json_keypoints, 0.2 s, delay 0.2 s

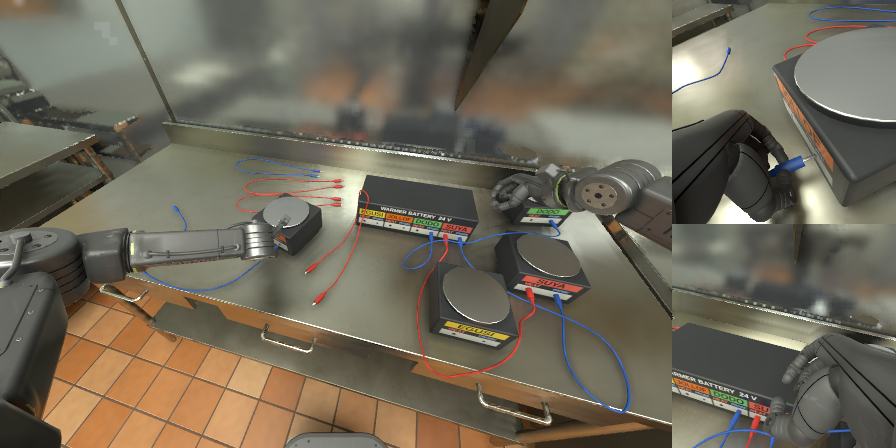R 559 -354 212, 21 50 -84, 94 -34 3, 8, tips 15 24 90, 15 54 92, 6 36 62, -8 34 55, -18 33 50. L 559 181 27, 26 -32 -91, -54 -83 13, 0, tips 11 -30 90, 15 -47 92, 6 -37 53, -9 -36 47, -19 -35 43. Base. Head 0 45. Camera 131 2 567, 71 0 -71, 0 -100 0
{"right": {"points": [534.0, -414.5, 312.2, 545.7, -349.2, 211.2, 572.3, -358.8, 212.1], "thumb": [14.7, 24.3, 90.1], "index": [14.5, 54.3, 91.5], "middle": [5.7, 36.2, 62.4], "ring": [-8.4, 33.8, 55.3], "little": [-17.5, 33.0, 50.1]}, "left": {"points": [527.8, 218.6, 136.6, 554.0, 172.2, 28.6, 564.7, 188.9, 25.9], "thumb": [10.8, -30.2, 90.0], "index": [15.4, -46.9, 92.1], "middle": [5.7, -37.5, 52.8], "ring": [-8.6, -36.0, 46.8], "little": [-18.7, -34.9, 42.8]}, "base": [0.0, 0.0, 0.000], "head": [-0.001, 0.784]}

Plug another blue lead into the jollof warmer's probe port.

{"right": {"points": [535.8, -416.0, 310.7, 547.1, -350.4, 209.8, 574.3, -360.2, 210.7], "thumb": [14.8, 24.2, 90.0], "index": [14.0, 54.1, 91.4], "middle": [5.7, 36.4, 62.1], "ring": [-8.5, 33.8, 55.5], "little": [-18.0, 33.1, 49.4]}, "left": {"points": [533.0, 214.0, 136.9, 559.2, 167.5, 28.9, 569.9, 184.2, 26.2], "thumb": [17.9, -51.2, 76.0], "index": [20.5, -26.5, 74.9], "middle": [5.7, -37.5, 52.7], "ring": [-8.7, -36.1, 46.5], "little": [-18.2, -34.9, 43.7]}, "base": [0.1, -0.1, -0.001], "head": [-0.003, 0.785]}
